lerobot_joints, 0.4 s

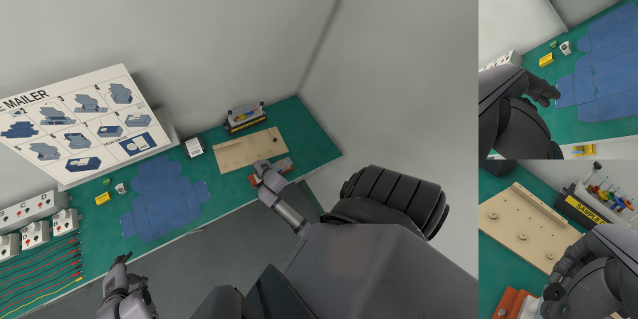R joints -31 -7 113 -26 -49 35, 289 -285 908, 1 1 -100, 87 -49 0, 19, tips 16 29 124, 22 63 125, 5 64 125, -12 43 56, -28 40 51. L joints -20 24 124 14 -65 14, 381 349 1006, 0 0 -100, -100 0 0, 96, tips 15 12 123, 26 -105 124, 5 -106 125, -16 -106 122, -40 -102 103. Torso joints 642. Base. Camera 198 -41 1729, 24 -27 -93, -74 -67 0
{"right_j1.pos": -31.4, "right_j2.pos": -7.2, "right_j3.pos": 113.3, "right_j4.pos": -26.1, "right_j5.pos": -49.2, "right_j6.pos": 35.0, "right_grip.pos": 20, "right_thumb_x.pos": 16.1, "right_thumb_y.pos": 29.1, "right_thumb_z.pos": 124.5, "right_index_x.pos": 21.9, "right_index_y.pos": 62.6, "right_index_z.pos": 124.6, "right_middle_x.pos": 5.0, "right_middle_y.pos": 63.7, "right_middle_z.pos": 125.1, "right_ring_x.pos": -11.8, "right_ring_y.pos": 42.8, "right_ring_z.pos": 56.1, "right_little_x.pos": -27.7, "right_little_y.pos": 39.9, "right_little_z.pos": 50.6, "left_j1.pos": -19.9, "left_j2.pos": 23.6, "left_j3.pos": 123.9, "left_j4.pos": 13.9, "left_j5.pos": -65.4, "left_j6.pos": 14.2, "left_grip.pos": 100, "left_thumb_x.pos": 15.0, "left_thumb_y.pos": 12.0, "left_thumb_z.pos": 123.1, "left_index_x.pos": 25.9, "left_index_y.pos": -105.4, "left_index_z.pos": 124.4, "left_middle_x.pos": 5.0, "left_middle_y.pos": -106.2, "left_middle_z.pos": 125.3, "left_ring_x.pos": -16.1, "left_ring_y.pos": -106.3, "left_ring_z.pos": 121.7, "left_little_x.pos": -39.7, "left_little_y.pos": -102.0, "left_little_z.pos": 103.2, "t1.pos": 641.5, "forward.pos": 0.0, "left.pos": 0.0, "turn_left.pos": 0.0}

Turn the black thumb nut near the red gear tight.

{"right_j1.pos": -33.1, "right_j2.pos": 1.3, "right_j3.pos": 117.1, "right_j4.pos": -5.3, "right_j5.pos": -47.4, "right_j6.pos": 11.1, "right_grip.pos": 25, "right_thumb_x.pos": 15.5, "right_thumb_y.pos": 26.3, "right_thumb_z.pos": 123.5, "right_index_x.pos": 22.0, "right_index_y.pos": 66.6, "right_index_z.pos": 124.8, "right_middle_x.pos": 5.0, "right_middle_y.pos": 68.4, "right_middle_z.pos": 125.1, "right_ring_x.pos": -11.7, "right_ring_y.pos": 42.9, "right_ring_z.pos": 56.1, "right_little_x.pos": -27.5, "right_little_y.pos": 40.0, "right_little_z.pos": 50.5, "left_j1.pos": -19.8, "left_j2.pos": 23.4, "left_j3.pos": 123.9, "left_j4.pos": 13.8, "left_j5.pos": -65.5, "left_j6.pos": 14.1, "left_grip.pos": 100, "left_thumb_x.pos": 15.0, "left_thumb_y.pos": 12.0, "left_thumb_z.pos": 123.1, "left_index_x.pos": 25.9, "left_index_y.pos": -105.4, "left_index_z.pos": 124.4, "left_middle_x.pos": 5.0, "left_middle_y.pos": -106.2, "left_middle_z.pos": 125.3, "left_ring_x.pos": -16.1, "left_ring_y.pos": -106.3, "left_ring_z.pos": 121.7, "left_little_x.pos": -39.7, "left_little_y.pos": -102.0, "left_little_z.pos": 103.2, "t1.pos": 641.5, "forward.pos": 0.0, "left.pos": 0.0, "turn_left.pos": 0.0}
